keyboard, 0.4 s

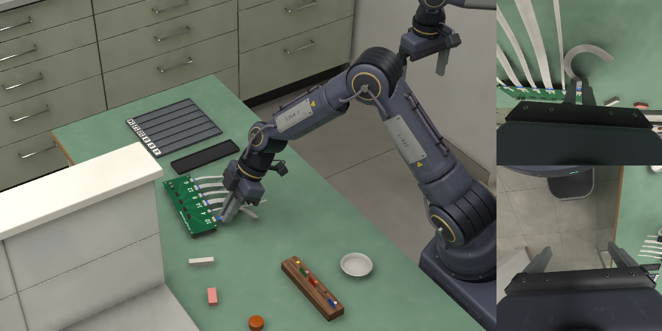R 384 1063 1571, 0 100 0, -85 0 -53, 110. L -61 1326 1398, -44 88 -19, 39 0 -92, 10. Camera 1347, 0 64 77, 100 1 0

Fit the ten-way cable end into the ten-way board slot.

R> a1 L> d1 r1 s1 i2 l3 x2
